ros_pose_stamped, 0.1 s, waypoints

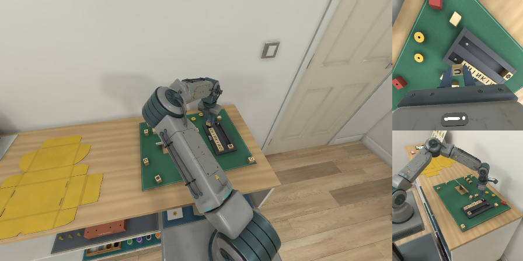R 644 -72 90, 5 -5 -100, -70 -72 0, 25. Base. Camera 2 134 719, 68 -14 -72, -20 -98 0
pose: {position: {x: 0.6439, y: -0.0716, z: 0.0900}, orientation: {x: 0.925, y: -0.377, z: 0.035, w: 0.015}}
gripper: {position: 0.0248}
base: {forward: 0.0000, left: 0.0000, turn_left: 0.000}

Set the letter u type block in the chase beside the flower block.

pose: {position: {x: 0.5662, y: -0.1161, z: 0.0805}, orientation: {x: 0.993, y: -0.104, z: 0.016, w: 0.043}}
gripper: {position: 0.0149}
base: {forward: -0.0003, left: 0.0000, turn_left: 0.000}
